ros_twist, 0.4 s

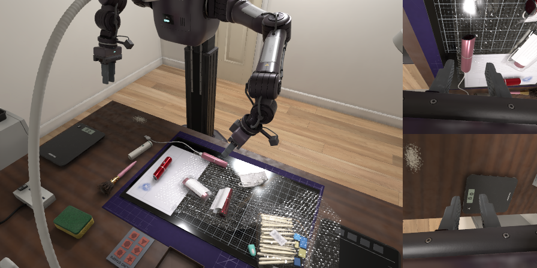R 541 -32 251, 27 0 -96, 94 23 26, 28. L 514 472 105, 7 -42 -90, 99 -5 10, 46. Camera 1142 709 716, -68 -38 -63, -50 87 1

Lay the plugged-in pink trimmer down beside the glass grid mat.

right_twist: {linear: {x: 0.000, y: 0.000, z: 0.000}, angular: {x: 0.00, y: 0.00, z: 0.00}}
right_gripper: {position: 0.028}
left_twist: {linear: {x: -0.003, y: 0.010, z: 0.057}, angular: {x: 0.00, y: 0.00, z: 0.00}}
left_gripper: {position: 0.046}
